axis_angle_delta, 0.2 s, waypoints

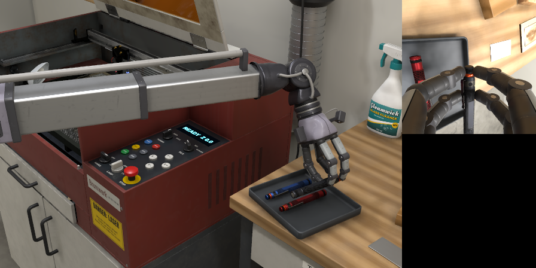R 266 -973 97, -42 -35 -84, -72 -44 54, 8, tips 19 -11 146, 18 13 146, -18 14 146, -18 -15 147. Camera -714 -724 746, 87 4 -48, 5 -100 0

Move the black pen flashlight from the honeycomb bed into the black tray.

position: 0.0 0.0 -2.5; rotation: -0.50 0.87 -0.06 0.9; gripper: 0.0; thumb: 0.0 0.5 -0.2; index: 0.0 -0.8 -0.3; middle: 0.0 -0.7 -0.3; ring: 0.0 0.8 -0.3
